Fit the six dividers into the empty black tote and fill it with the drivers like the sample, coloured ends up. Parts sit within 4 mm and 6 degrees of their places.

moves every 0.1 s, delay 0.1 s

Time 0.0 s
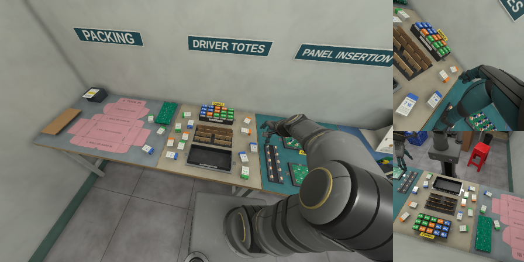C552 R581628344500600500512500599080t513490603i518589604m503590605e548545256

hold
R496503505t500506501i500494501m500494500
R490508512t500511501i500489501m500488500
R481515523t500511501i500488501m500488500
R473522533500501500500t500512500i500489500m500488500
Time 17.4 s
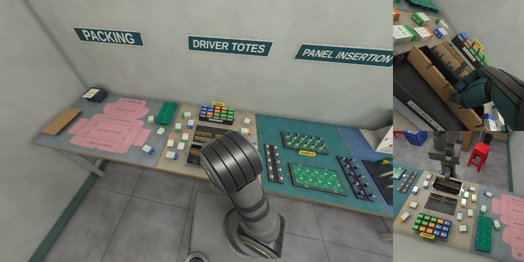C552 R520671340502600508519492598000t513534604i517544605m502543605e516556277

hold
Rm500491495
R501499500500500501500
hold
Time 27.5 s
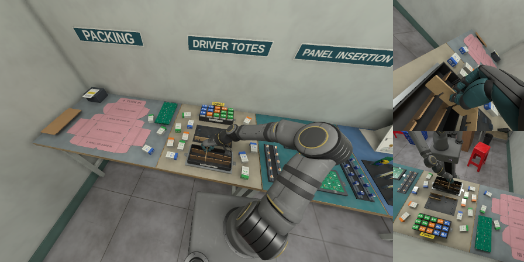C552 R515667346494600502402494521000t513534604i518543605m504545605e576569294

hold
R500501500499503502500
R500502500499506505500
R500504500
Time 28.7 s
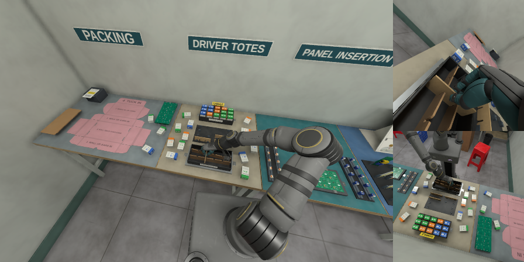C552 R515677346490599501404490525000t513534604i518543605m504545605e581578297

hold
hold
hold
hold
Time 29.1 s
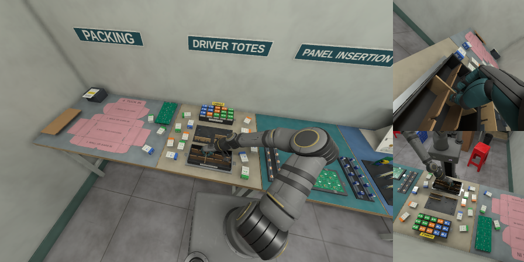C552 R515679346490599501404490526000t513534604i518543606m504545605e581580299

R500501500t503520491i498485493m500494497
Rt501507498i499495498m500498499
Rt500499500i499501500m500501500
Rt500499500i499501500m500501500
Rt500498500i500502500m500502500
R501499500500501500500t500498500i500502500m500502500
R501491501500504500500t500495500i500507499m500506500
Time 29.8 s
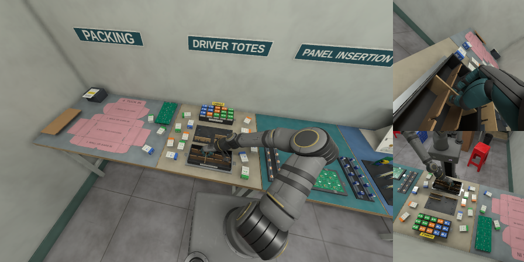C552 R515679346490599501404490526001t512532604i518545606m504546605e581580299

R500480502500508500500t500494500i500507499
R499472508500517499500t500496500m499504500
R498469514500526498500i500503500
R497476522499534498500
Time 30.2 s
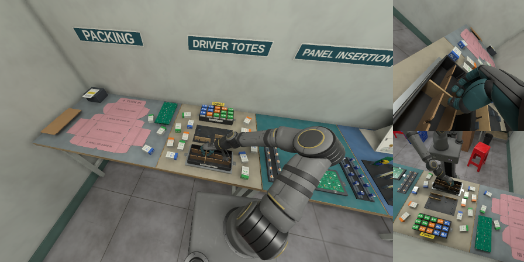C552 R515674346491600502406490534013t512527604i518552605m504552605e581576296

R496484527499537498500
R496493530499538498500
R496497532499537498500
R496499532499537498500
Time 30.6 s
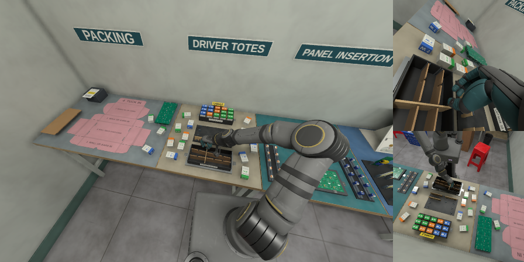C552 R514668355495600504429494570014t512526604i518553605m503552605e572567294

R496499532498537498500e449490511
R496499532498538498500
R496500532498538499500
R496503531498537499500
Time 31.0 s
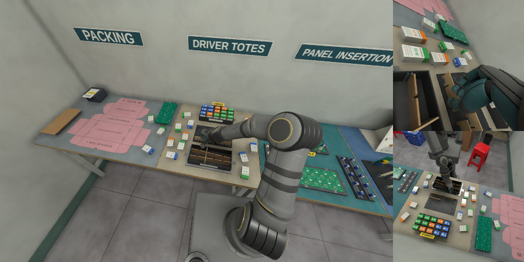C552 R513667366498600503467497594014t512526604i518553605m503552605e555563298

R496507528498536499500
R498513521498530499500
R499516513499522499500
R500513507499512499500
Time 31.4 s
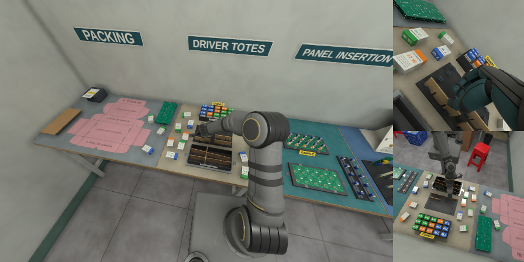C552 R511669376500600501510500600014t512526604i518553605m503552605e543567304

hold
R500501501500501500500
R501499500
hold
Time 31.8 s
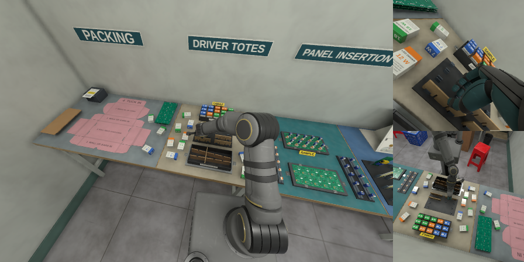C552 R511673378500600500520500598014t512526604i518553605m503552605e541570306

hold
R501506500
R500512499
R500517499
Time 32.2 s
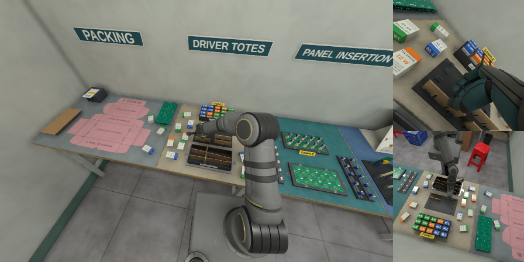C552 R511673378500600500520500598014t512526604i518553605m503552605e541570307

R500516499t500502500i500499500m500498500
R501511500t500504500i500496500m500496500
hold
Rt500503500i500496500m500496500
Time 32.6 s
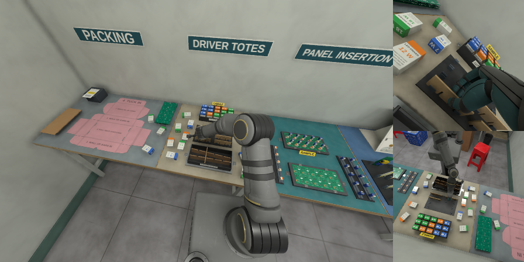C552 R511679378500600500520500598011t512528604i518552605m503551605e540574309

Rt500503500i500496500m500496500
Rt500503500i500496500m500496500
Rt500503500i500496500m500495500
Rt500503500i500496500
